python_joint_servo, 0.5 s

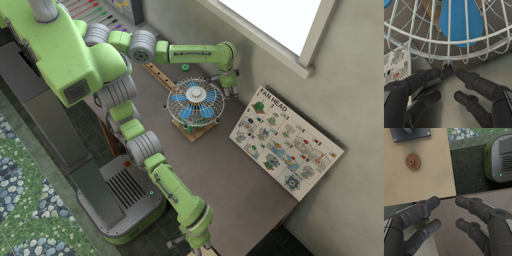R joints 98 2 88 26 113 156 -67, 16 -662 268, 0 0 -100, 13 99 0, 20, tips 19 -18 146, 18 18 147, -18 19 147, -18 -18 147. L joints -45 60 12 22 28 -100 -44, 568 -271 193, 18 -10 -98, 50 87 1, 21, tips 19 18 147, 18 -18 147, -18 -17 146, -18 17 146. Torso joints 785. Base. Camera -165 -854 1350, 35 40 -84, 75 -66 0
right.servo_j([1.713, 0.039, 1.535, 0.452, 1.977, 2.719, -1.173])
right.gripper.move(0.020)
right.move_thumb(0.019, -0.018, 0.146)
right.move_index(0.018, 0.018, 0.147)
right.move_middle(-0.018, 0.019, 0.147)
right.move_ring(-0.018, -0.018, 0.147)
left.servo_j([-0.784, 1.053, 0.210, 0.391, 0.484, -1.752, -0.768])
left.gripper.move(0.021)
left.move_thumb(0.019, 0.018, 0.147)
left.move_index(0.018, -0.018, 0.147)
left.move_middle(-0.018, -0.017, 0.146)
left.move_ring(-0.018, 0.017, 0.146)
torso.move(0.785)
base.move(0.000, 0.000, 0.000)

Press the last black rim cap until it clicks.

right.move_middle(-0.018, 0.018, 0.146)
right.move_ring(-0.018, -0.018, 0.146)
left.servo_j([-0.784, 1.056, 0.229, 0.387, 0.496, -1.778, -0.757])
left.gripper.move(0.018)
left.move_thumb(0.019, 0.016, 0.147)
left.move_index(0.018, -0.015, 0.147)
left.move_middle(-0.018, -0.016, 0.146)
left.move_ring(-0.018, 0.016, 0.147)
